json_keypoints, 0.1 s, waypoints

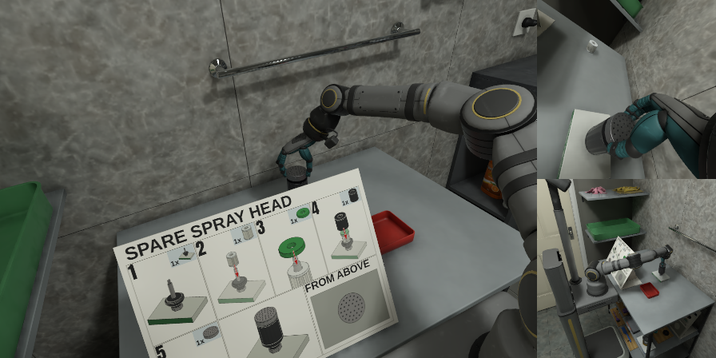R 631 40 132, 0 -2 -100, 60 80 -1, 46, tips 13 10 105, 18 68 105, 3 68 105. Base. Camera 9 337 575, 79 -28 -55, -39 -91 -10
{"arm": {"points": [631.1, 42.1, 251.5, 611.5, 13.9, 132.0, 650.9, 66.3, 131.1], "thumb": [13.0, 9.9, 104.7], "index": [18.2, 67.8, 105.3], "middle": [3.0, 68.3, 105.4]}, "base": [0.0, 0.0, 0.000]}

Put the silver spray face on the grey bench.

{"arm": {"points": [631.7, 38.9, 251.1, 624.2, 15.1, 131.0, 638.9, 63.4, 131.1], "thumb": [13.9, 34.9, 99.7], "index": [17.2, 53.8, 103.3], "middle": [3.4, 58.8, 103.5]}, "base": [0.5, -0.6, 0.000]}
